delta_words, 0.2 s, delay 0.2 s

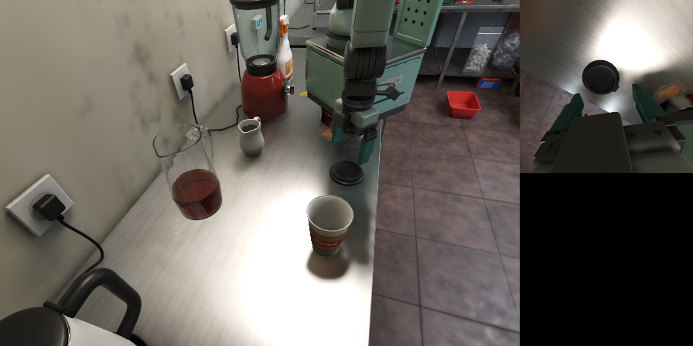R 185 455 554, 0 100 0, -44 0 90, 91. Camera 534, -6 68 73, 100 9 0

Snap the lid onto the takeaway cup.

R left 2 down 28 near 12
